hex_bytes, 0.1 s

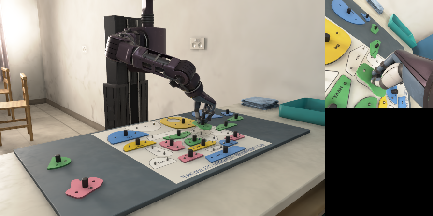R 145 263 931, -1 100 0, 86 0 51, 6, tips 13 26 105, 19 42 105, 5 47 105, -9 35 50, -18 34 45. Base. Camera 333, 0 23 97, 100 0 0

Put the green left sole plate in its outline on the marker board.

7D382386F7F77F67A7FFF800800800800800800800800800800800800800800800800800800
